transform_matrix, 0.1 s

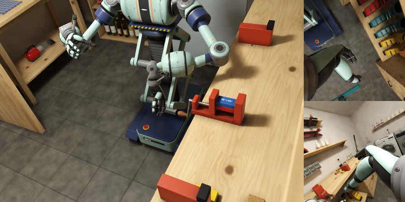R 557 -65 1121, 4 95 -31, 95 6 32, 96, tips 15 -12 123, 21 106 124, 4 106 125, -13 107 122. L 559 249 801, 86 13 -49, 51 -9 86, 50, tips 15 -14 124, 24 -79 125, 6 -79 125, -10 -40 66. Camera 1327 793 1794, -58 -42 -70, -45 88 -16
right matrix: -0.322 0.946 0.043 0.557 0.305 0.060 0.950 -0.065 0.896 0.319 -0.308 1.121; gripper: 0.096; thumb: 0.015 -0.012 0.123; index: 0.021 0.106 0.124; middle: 0.004 0.106 0.125; ring: -0.013 0.107 0.122
left matrix: -0.070 0.507 0.859 0.559 0.987 -0.090 0.134 0.249 0.145 0.857 -0.494 0.801; gripper: 0.050; thumb: 0.015 -0.014 0.124; index: 0.024 -0.079 0.125; middle: 0.006 -0.079 0.125; ring: -0.010 -0.040 0.066

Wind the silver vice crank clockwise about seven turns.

right matrix: -0.322 0.946 0.044 0.557 0.305 0.060 0.950 -0.065 0.896 0.320 -0.308 1.121
left matrix: -0.071 0.508 0.858 0.550 0.987 -0.089 0.134 0.234 0.145 0.857 -0.495 0.796; thumb: 0.015 -0.013 0.124
